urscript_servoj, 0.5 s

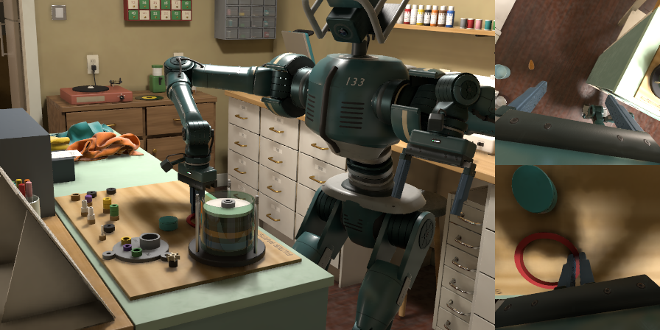R joints 99 55 -120 120 -97 68 -112, 373 -231 26, -1 0 -100, -6 -100 0, 9. L joints 129 97 -108 127 -91 92 -150, 359 407 220, 34 0 -94, -1 -100 0, 110. Torso joints 354. Base. Camera 1332 928 575, -67 -69 -27, -72 70 2
servoj([1.7240, 0.9645, -2.0913, 2.0994, -1.6906, 1.1938, -1.9462]) # right
rq_move(234) # right
servoj([2.2497, 1.6981, -1.8775, 2.2119, -1.5912, 1.6086, -2.6265]) # left
rq_move(0) # left
set_torso([0.354])
set_base([0.000, 0.000, 0.0000])

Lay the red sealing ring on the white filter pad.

servoj([1.8080, 0.9956, -2.0336, 2.1327, -1.5941, 1.2877, -1.9701]) # right
rq_move(241) # right
